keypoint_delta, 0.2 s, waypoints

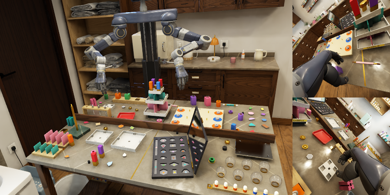R -360 621 1568, 2 100 -4, 1 -5 -100, 24, tips 15 27 124, 24 66 126, 6 66 125, -10 40 66, -22 39 59. L 186 620 1545, -2 100 -1, -17 0 99, 51, tips 15 -14 124, 24 -80 125, 7 -80 125, -10 -40 66, -21 -39 59. Base. Camera 752, -4 40 91, 100 9 0

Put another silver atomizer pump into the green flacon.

R471497457504500505491499496t500499500i500501500m500500500r500500500l500500501 L500500500500500505501500496t500499500i500500500m500500500r500500500l501500499 B500500500
